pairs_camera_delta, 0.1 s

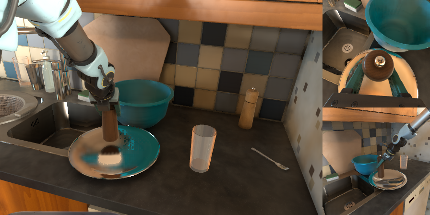R -173 17 800, -6 44 90, 100 2 5, 46. Camera 504, 5 -90 -44

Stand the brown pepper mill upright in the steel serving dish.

position x=-5 y=+11 z=+11 rotation rx=+0.1 ry=-0.4 rz=-0.1 grip=-9
